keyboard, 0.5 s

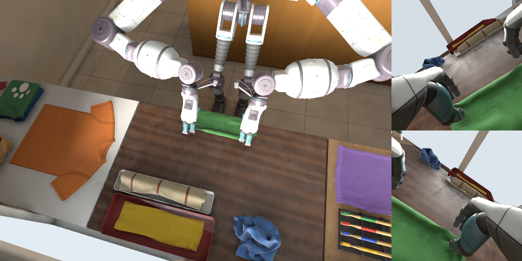R -76 990 527, 0 100 1, -26 1 -97, 34, tips 21 31 153, 30 85 155, 6 85 155. L 155 989 472, 0 100 0, 25 0 97, 34, tips 22 -31 153, 30 -85 155, 6 -85 154. Base. Camera 1812, -6 89 45, 100 7 0

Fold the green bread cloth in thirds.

R> a1 f21 s2 L> f21 w2
